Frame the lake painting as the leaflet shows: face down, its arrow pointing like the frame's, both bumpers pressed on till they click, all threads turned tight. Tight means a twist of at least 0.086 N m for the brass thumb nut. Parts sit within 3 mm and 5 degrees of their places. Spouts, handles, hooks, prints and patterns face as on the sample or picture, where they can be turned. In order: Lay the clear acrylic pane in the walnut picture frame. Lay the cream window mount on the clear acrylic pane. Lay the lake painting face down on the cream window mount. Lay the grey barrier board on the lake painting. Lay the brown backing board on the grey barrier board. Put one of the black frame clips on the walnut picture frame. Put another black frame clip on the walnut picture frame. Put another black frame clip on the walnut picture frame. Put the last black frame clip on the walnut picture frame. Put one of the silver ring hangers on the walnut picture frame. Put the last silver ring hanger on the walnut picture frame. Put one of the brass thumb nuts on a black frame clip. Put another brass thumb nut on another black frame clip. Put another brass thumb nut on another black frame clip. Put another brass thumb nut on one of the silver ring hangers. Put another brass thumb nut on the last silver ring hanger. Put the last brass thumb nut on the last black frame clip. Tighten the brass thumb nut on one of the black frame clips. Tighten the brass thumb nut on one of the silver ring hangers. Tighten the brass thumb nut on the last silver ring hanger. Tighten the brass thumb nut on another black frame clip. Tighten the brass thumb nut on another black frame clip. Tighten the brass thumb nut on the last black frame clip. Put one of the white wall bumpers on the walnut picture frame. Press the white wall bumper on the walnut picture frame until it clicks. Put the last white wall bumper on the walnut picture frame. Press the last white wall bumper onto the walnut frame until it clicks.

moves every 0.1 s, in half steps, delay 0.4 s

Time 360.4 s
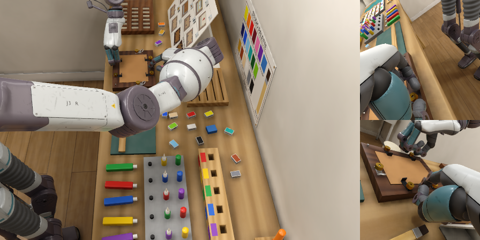C549 R497741516483598513425478563000t544596617i540636650m507550580e474670403 L440740530500600499492501600009t524463633i526423634m509446593e352624570

L522504501t498496499
Ri498476505 L516504518t498495499
L505504535t498495499
L496504531
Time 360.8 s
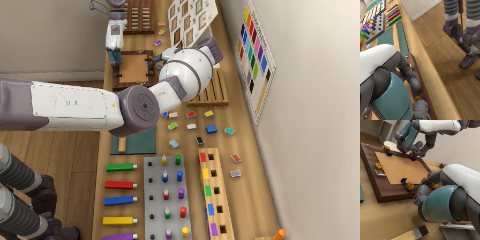C549 R496741516483598513425478563000t544596617i540635650m507550580e474670403 L443740530500600499492501600012t526466634i526421635m509446593e354625570

L487504517t500501500
L483504506t501502500
L478504506
L481504512i500504499
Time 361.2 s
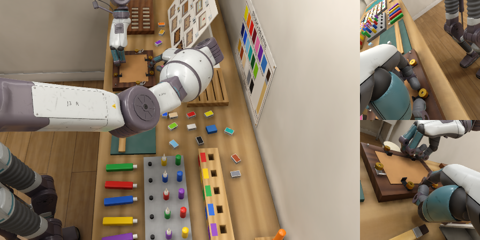C549 R497742516483598513426478563000t544596617i540637649m507550580e474670403 L445740534500600499492501600008t523461633i526421635m509446593e355625570

Ri498474507 L487504510
L496504486i500506498e500494500
L506504464i501507497e507496500
L513504468i500502499
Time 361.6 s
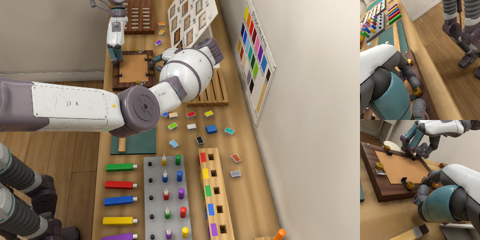C549 R497742516483598513426478563000t544596617i540637649m507550580e474670403 L441740535500600499492501600011t524463633i526417636m509446593e352624570

L513506487498500501500i500499500
Ri497475506 L518502498
L521502499t499497500
L523504500
